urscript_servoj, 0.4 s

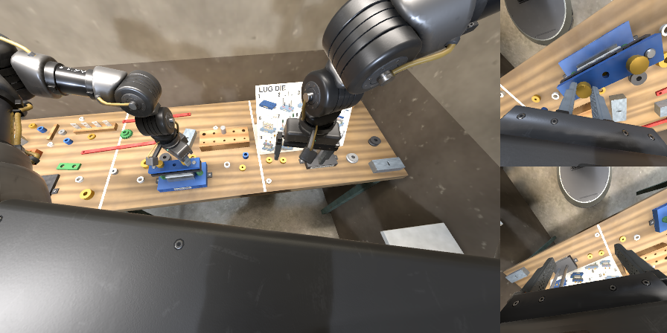R joints 122 12 -112 131 -59 14 -152, 374 -96 298, 0 0 -100, 0 100 0, 110. L joints 95 45 -116 126 -68 -11 140, 411 289 145, 2 -2 -100, 48 88 0, 26. Torso joints 866. Base. Camera 115 8 693, 48 6 -88, 12 -99 0
servoj([2.1301, 0.2030, -1.9521, 2.2896, -1.0222, 0.2516, -2.6612]) # right
rq_move(0) # right
servoj([1.6619, 0.7834, -2.0190, 2.1987, -1.1954, -0.1885, 2.4416]) # left
rq_move(194) # left
set_torso([0.866])
set_base([0.000, 0.000, 0.0000])

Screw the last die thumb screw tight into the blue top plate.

servoj([1.6583, 0.7891, -2.0127, 2.1926, -1.1940, -0.1783, 2.1293]) # left
rq_move(254) # left
set_base([0.000, 0.000, 0.0002])
